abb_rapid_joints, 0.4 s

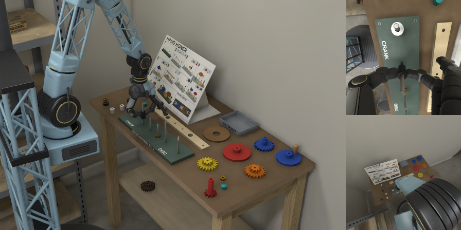R joints -14 16 1 140 -2 21 17, 464 107 70, 4 0 -100, 100 0 4, 15, tips 0 -23 157, 30 94 176, 0 15 160, -30 95 177. Torso joints 496. Base. Camera -333 -1745 1321, 39 76 -53, 89 -46 0
MoveAbsJ [-14.2,16.5,1.0,140.0,-2.3,21.1,17.2], vmax, fine, tool0;
g_MoveTo 14.8;
Set_thumb [0.0,-22.8,157.2];
Set_index [30.3,94.5,176.2];
Set_middle [0.0,15.4,159.7];
Set_ring [-30.3,94.7,176.5];
Set_torso [496.0];
Set_base [0.0,0.0,0.0];

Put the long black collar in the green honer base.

MoveAbsJ [-14.7,21.3,0.5,140.6,-2.7,15.5,17.7], vmax, fine, tool0;
g_MoveTo 0.2;
Set_thumb [0.0,-16.4,154.5];
Set_index [30.3,94.1,176.3];
Set_middle [0.0,4.7,154.6];
Set_ring [-30.3,94.6,176.6];
Set_base [0.2,0.0,0.0];
